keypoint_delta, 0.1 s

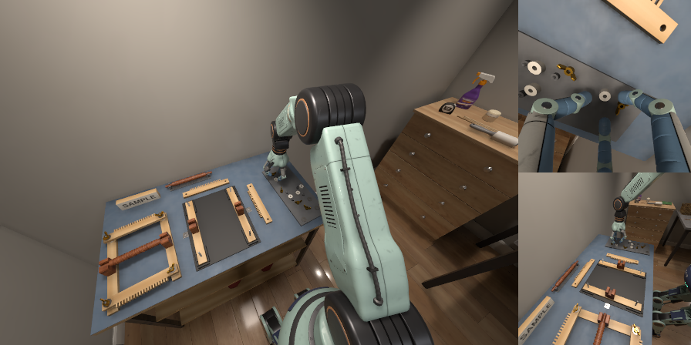R 83 654 578, 0 100 0, -42 0 91, 43, tips 0 -29 146, 26 15 147, -25 15 146. Base. Camera 710, 0 74 67, 100 0 0

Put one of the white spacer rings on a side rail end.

R499501500499500504502500496t500502500i497499500m502499500 B500500500
